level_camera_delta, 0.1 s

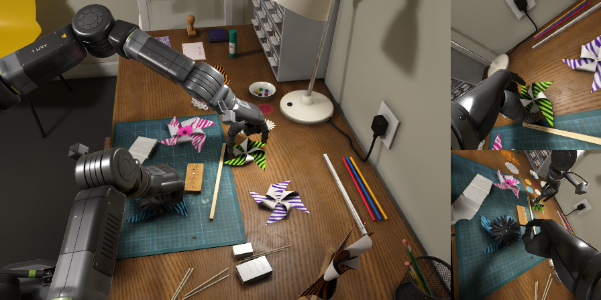R -136 632 522, 0 100 0, 58 0 81, 0, tips 33 78 94, 29 110 121, 5 40 64, -10 37 59, -22 38 55. L 54 667 752, 0 100 0, -93 0 -36, 51, tips 15 -2 125, 15 -93 126, 6 -44 74, -9 -40 66, -21 -39 60. Camera 1454, 0 68 74, 100 0 0

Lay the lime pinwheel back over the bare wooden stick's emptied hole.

R500500500500500500500t500500500i500499501m501501500r500500500l500500500 L500513501500500500501t500500500i500500500m500500500r500500500l500500500
